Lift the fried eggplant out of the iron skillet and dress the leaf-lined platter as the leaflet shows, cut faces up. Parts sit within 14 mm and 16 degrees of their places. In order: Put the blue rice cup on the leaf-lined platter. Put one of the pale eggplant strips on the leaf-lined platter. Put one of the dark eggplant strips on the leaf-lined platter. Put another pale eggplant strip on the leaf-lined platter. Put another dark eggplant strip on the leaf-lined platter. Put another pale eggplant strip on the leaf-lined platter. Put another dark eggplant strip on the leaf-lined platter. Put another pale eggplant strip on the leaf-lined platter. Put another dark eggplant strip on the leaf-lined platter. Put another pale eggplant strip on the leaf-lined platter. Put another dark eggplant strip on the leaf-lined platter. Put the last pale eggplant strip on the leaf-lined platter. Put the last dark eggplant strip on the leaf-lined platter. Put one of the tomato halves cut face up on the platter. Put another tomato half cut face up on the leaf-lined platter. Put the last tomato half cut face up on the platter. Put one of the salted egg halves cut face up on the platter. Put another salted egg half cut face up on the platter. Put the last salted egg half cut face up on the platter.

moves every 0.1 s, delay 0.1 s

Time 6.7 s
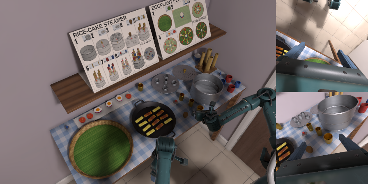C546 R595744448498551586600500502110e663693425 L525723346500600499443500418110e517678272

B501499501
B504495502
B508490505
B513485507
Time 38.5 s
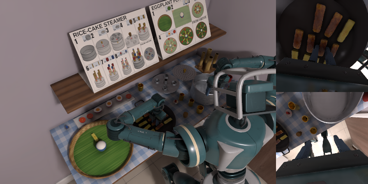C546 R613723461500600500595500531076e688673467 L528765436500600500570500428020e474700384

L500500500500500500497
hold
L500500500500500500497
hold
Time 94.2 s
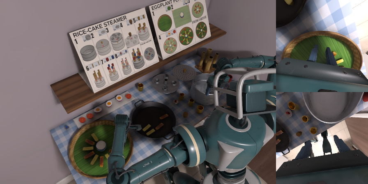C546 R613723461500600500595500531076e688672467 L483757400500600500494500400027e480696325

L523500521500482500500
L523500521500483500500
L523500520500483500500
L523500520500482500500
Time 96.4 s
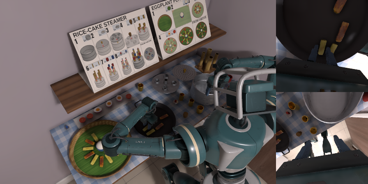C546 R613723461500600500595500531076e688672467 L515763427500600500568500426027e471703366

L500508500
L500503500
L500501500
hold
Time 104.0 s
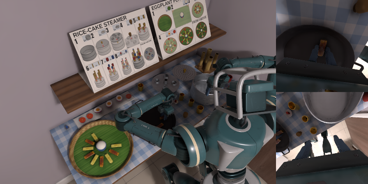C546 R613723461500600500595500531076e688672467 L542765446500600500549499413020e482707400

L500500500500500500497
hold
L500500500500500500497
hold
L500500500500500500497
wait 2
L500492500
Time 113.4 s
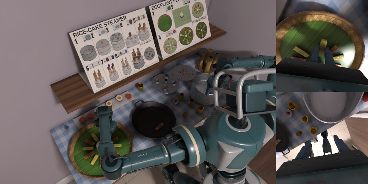C546 R613723461500600500595500531076e688672467 L457760413500600500591500459018e474699340

hold
L501500500
L501501500
L501505500
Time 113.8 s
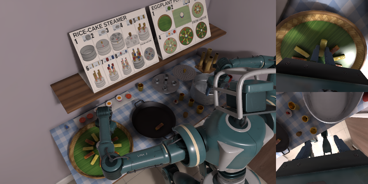C546 R613723461500600500595500531076e688672467 L457760413500600500591500459018e474699340

L501510500
L501512500
L501511499
L500507500
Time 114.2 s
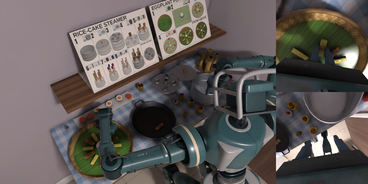C546 R613723461500600500595500531076e688672467 L457765412500600500591500459018e474699340

L500503500500500500508
L500502500
hold
hold
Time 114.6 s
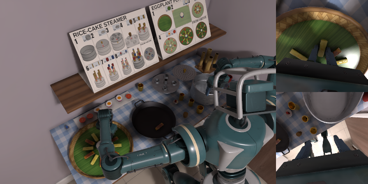C546 R613723461500600500595500531076e688672467 L457766412500600500591500459026e474699340

hold
hold
L500491500
L503483501
L512481503500501500500
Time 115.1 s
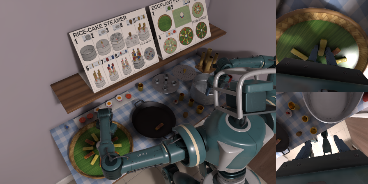C546 R613723461500600500595500531076e688672467 L458761413500600500591500458026e474699340

L523483505500503500500
L537489508500505500500
L547495510500507500500
L552498511500508499500
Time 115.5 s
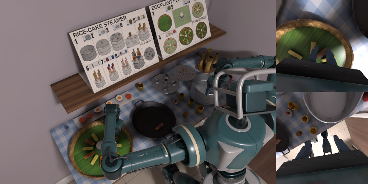C546 R613723461500600500595500531076e688672467 L472757416499600500588501452026e474699340

L553500511500508499500
Re499500500 L552500511499508499500e495500521
L552500512500508500500
L552499512500508500500
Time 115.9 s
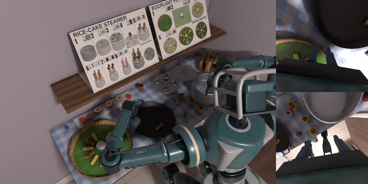C546 R613723461500600500595500531076e688672467 L498757421499600500581501441026e472699349

L553501511500508499500
L552500511500508499500
L551500511500508499500
L551501511500508499500
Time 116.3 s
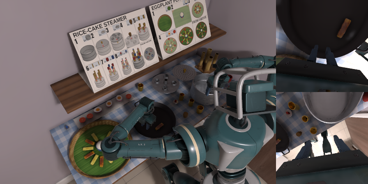C546 R613723461500600500595500531076e688672467 L517757425500600500574500432026e471701365

L547503510500507500500
L536506507500505500500e507504537
L522508504500503499500e506502522
L511505502
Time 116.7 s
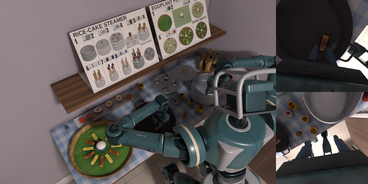C546 R613723461500600500595500531076e688672467 L533759428500600500568500427026e474703381

hold
L500500500500500500500
L500500500
hold
L500501500
L499505501
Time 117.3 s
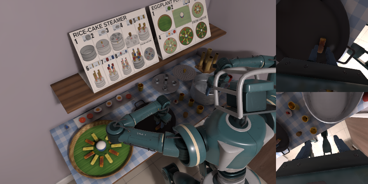C546 R613723461500600500595500531076e688672467 L534760428500600500568500427026e474704382

L498510501500501500500
L498512500
L499511500500500500497
L500507500
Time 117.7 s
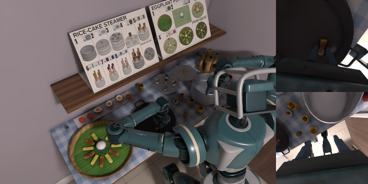C546 R613723461500600500595500531076e688672467 L533765428500600500567500426023e474706382

L500503500500500500497
L500501500
L500500500500500500497
L500500500
L500500500500500500497
hold
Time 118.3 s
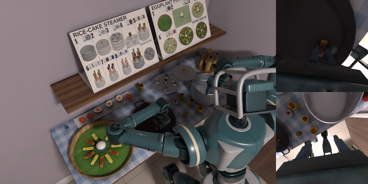C546 R613723461500600500595500531076e688672467 L533765428500600500567500426019e474706382

L500500500500500500497
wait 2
L500492500
L498483500
L489480499500498500500
L478483497500495500500
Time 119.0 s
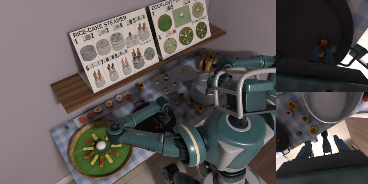C546 R613723461500600500595500531076e688672467 L533760428500600500568500426019e474703380

L465489494500490500500
L454494492500486500500
L449498491500483500500
L448500491500483500500
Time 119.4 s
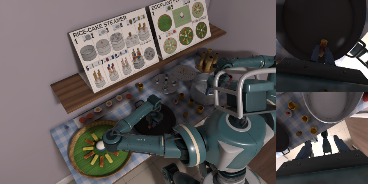C546 R613723461500600500595500531076e688672467 L513756425501600500581500442019e471701363

L449500492500484501500
L448500492500484501500
L447500491500483501500
L448500491500483500500
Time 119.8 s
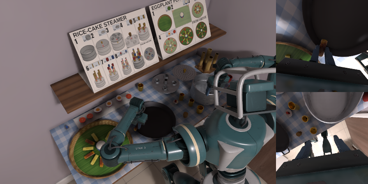C546 R613723461500600500595500531076e688672467 L491756422500600500593500463019e472699349

L448500491500484500500
L448500491500484501500
L449500492500483501500
L448500492500483501500
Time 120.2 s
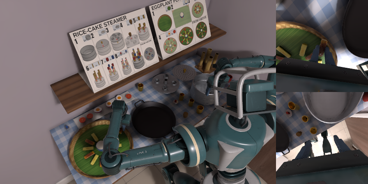C546 R613723461500600500595500531076e688672467 L471756418500600500599500484019e473698343

L450502492500484501500
L455504492500486501500
L466508494500490500500
L479511497500495500500
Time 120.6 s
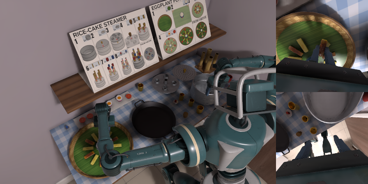C546 R613723461500600500595500531076e688672467 L451757415500600500600500507019e473699344

L490508498
L497503500
L500500500500500501500
hold
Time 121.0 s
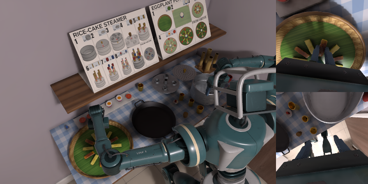C546 R613723461500600500595500531076e688672467 L447760415501600500600499509019e473699344

L500501499
L501504497
L502509495
L501511496
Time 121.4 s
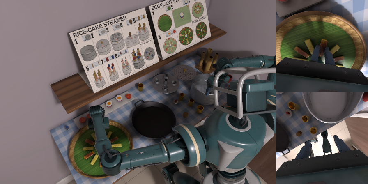C546 R613723461500600500595500531076e688672467 L447761414500600500600500509019e473699343

L500511498
L500507500
L500504501500500500508
hold
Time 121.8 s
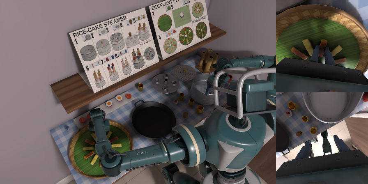C546 R613723461500600500595500531076e688672467 L447765413500600500600500510019e473699343

hold
hold
hold
hold
L500491500
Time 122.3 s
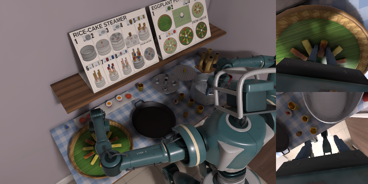C546 R613723461500600500595500531076e688672467 L447765413500600500600500510027e473699343

L501482502500500500525
L507480513502499500500
L513484525505498500500
L519490538508496501500
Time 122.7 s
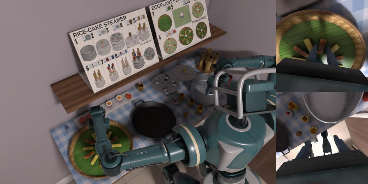C546 R613723461500600500595500531076e688672467 L450758419500600504599500511044e473699345

L523496547511495502500
L525499551513495502500
L526499552513495502500
L526499551513495502500
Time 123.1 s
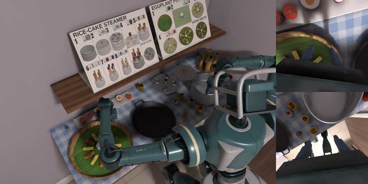C546 R613723461500600500595500531076e688672467 L461757439496598521598500519052e471701353

L525499552513495503500
L525499552513495503500
L526499551513495503500e501504531
L525499550512495504500e503506533
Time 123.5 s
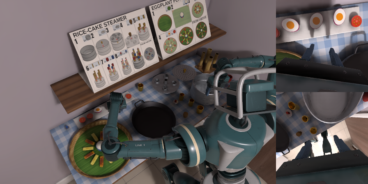C546 R613723461500600500595500531076e688672467 L472757462490592538596500526052e471704366

L525498551512495504500e505508535
L523499548512495504500
L522499545512495504500
L518502536509497503500
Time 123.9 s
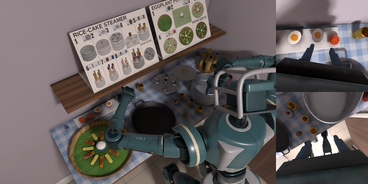C546 R613723461500600500595500531076e688672467 L481756480482584551594500533052e474708381

L512504525506498502500
L505503512
hold
L500500500
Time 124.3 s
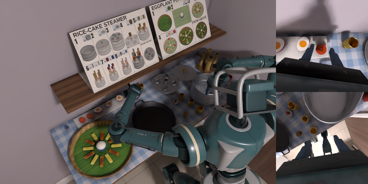C546 R613723461500600500595500531076e688672467 L486757489479580556593500536052e476710386

hold
L500501500
L499505501
L498510503
L498512502
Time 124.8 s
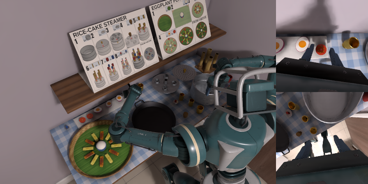C546 R613723461500600500595500531076e688672467 L485759490479580556593500536052e477711387

L499512501500500500497
L500508500
L500504500500500500497
hold
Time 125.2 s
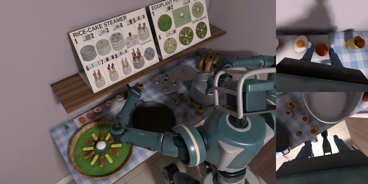C546 R613723461500600500595500531076e688672467 L485763490479580556594500535045e477712387

L500500500500500500497
L500500500
L500500500500500500497
hold
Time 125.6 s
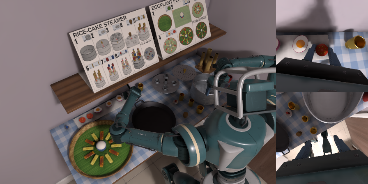C546 R613723461500600500595500531076e688672467 L485763490479580556594500535040e477712387

L500500500500500500497
hold
hold
L500500500500500500497
hold
L500500500500500500497
hold
L500500500500500500497
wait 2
L500492500
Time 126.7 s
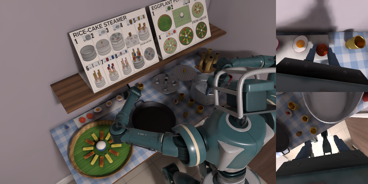C546 R613723461500600500595500531076e688672467 L485763490479580556594500535036e477712387

L498484498
L493481492
L486485483500501500500
L477490473500503500500
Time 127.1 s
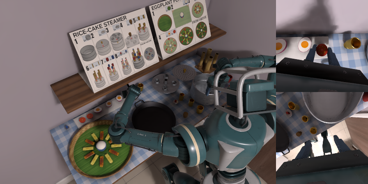C546 R613723461500600500595500531076e688672467 L482756487479580556594500535036e475710383

L470495465500504500500
L467499461500504500500
L467500460500505500500
L467500460500505500500
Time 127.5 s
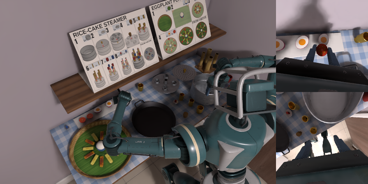C546 R613723461500600500595500531076e688672467 L468755471483580558596500529036e472706364

L467500459500504500500
L467500459500504500500
L466500460500504500500
L466500460500504500500
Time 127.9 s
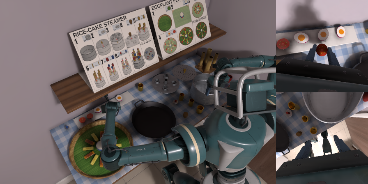C546 R613723461500600500595500531076e688672467 L452755451487580559598500522036e472701347

L466500459499504500500
L467500459499505500500
L466500460500505500500
L468502461500504501500
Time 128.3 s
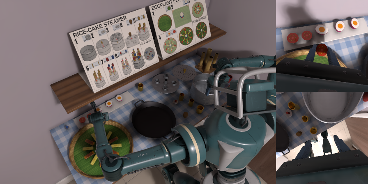C546 R613723461500600500595500531076e688672467 L439755436491580559599499516036e475697336

L471504464500504501500
L477508472
L486511483
L494508492499501500500
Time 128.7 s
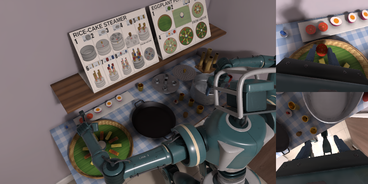C546 R613723461500600500595500531076e688672467 L430758424493580560599500512036e476695332

hold
hold
hold
L501505501
L501510501
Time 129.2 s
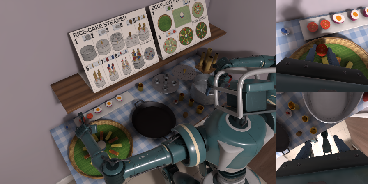C546 R613723461500600500595500531076e688672467 L429758423493580560599500511036e476695333

L501513501
L500511500
L500507500
L500503500500500500509
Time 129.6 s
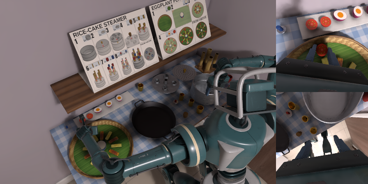C546 R613723461500600500595500531076e688672467 L429763424493580559599500511036e476696334

hold
hold
hold
hold
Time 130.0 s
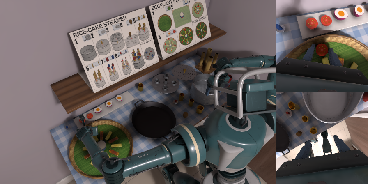C546 R613723461500600500595500531076e688672467 L429764424493580559599500511045e476696334

hold
L500491500
L500482502
L499480509500503500500
L497484517498506500503
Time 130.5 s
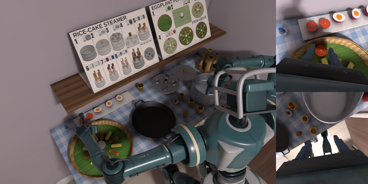C546 R613723461500600500595500531076e688672467 L429757426495580559600500508045e476696334

L496492527496511500500
L495497534495514500500
L495500537494516500500e490514553
L495500537494516501500e494509557
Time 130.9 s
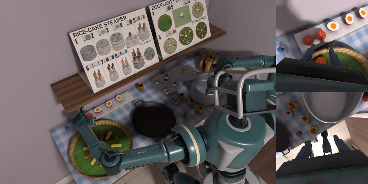C546 R613723461500600500595500531076e688672467 L427756438506584554599499490048e472702351

L496501530496513501500
L497505521497509501500
L498504511
hold
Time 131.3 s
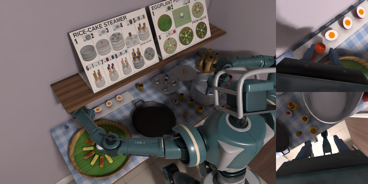C546 R613723461500600500595500531076e688672467 L426757449512587549597500475048e472704368

hold
L499500499500500500500
hold
L500503501
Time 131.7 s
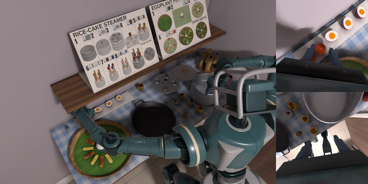C546 R613723461500600500595500531076e688672467 L426757448512587549597500475048e472704368

L499508501
L499511501
L499512501
L500510500500500500497
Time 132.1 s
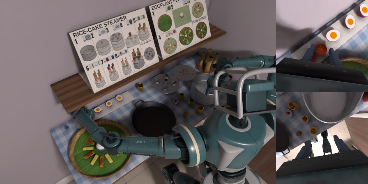C546 R613723461500600500595500531076e688672467 L426762449513586549597500475048e472706369

L500506500
L500502500500500500497
hold
L500500500500500500497
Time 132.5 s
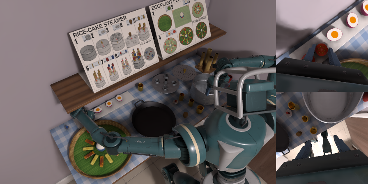C546 R613723461500600500595500531076e688672467 L426763449513586549597500475042e472707369

hold
L500500500500500500497
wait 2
L500500500500500500497
hold
L500500500500500500497
hold
L500500500500500500497
L500495500
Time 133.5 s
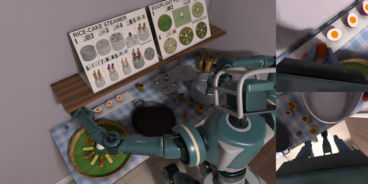C546 R613723461500600500595500531076e688672467 L426763449513586549597500475036e472707369

L500487499
L501482492
L502483480500501500500
L504488466500502500500
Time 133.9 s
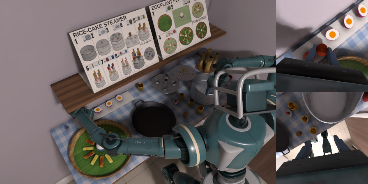C546 R613723461500600500595500531076e688672467 L426756443513587548597500475036e471704364

L506494454500502500500
L507498446500503500500
L507499443500504499500
L507500443500504499500
